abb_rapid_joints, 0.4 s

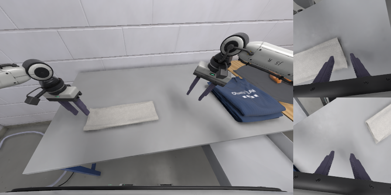R joints 88 52 -83 94 -88 88 -106, 506 -256 949, 6 12 -99, 52 84 13, 54. L joints 101 67 -111 103 95 -76 30, 438 348 885, -1 -7 -100, 7 100 -7, 55. Torso joints 359. Base. Head 0 48. Camera 149 0 1327, 67 0 -74, 0 -100 0
T_ROB_R: MoveAbsJ [87.7,51.9,-83.0,94.3,-88.2,88.2,-106.0], vmax, fine, tool0;
T_ROB_R: g_MoveTo 53.7;
T_ROB_L: MoveAbsJ [101.2,66.8,-111.4,103.0,95.2,-76.3,30.3], vmax, fine, tool0;
T_ROB_L: g_MoveTo 55.3;
Set_torso [359.4];
Set_base [0.0,0.0,0.0];
Set_head [-0.1,48.1];

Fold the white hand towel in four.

T_ROB_R: MoveAbsJ [87.3,54.9,-82.5,94.9,-87.7,88.3,-113.4], vmax, fine, tool0;
T_ROB_R: g_MoveTo 55.6;
T_ROB_L: MoveAbsJ [101.2,67.6,-111.2,104.2,94.7,-76.3,35.4], vmax, fine, tool0;
T_ROB_L: g_MoveTo 56.1;
Set_base [0.1,0.0,0.0];
Set_head [0.1,48.0];
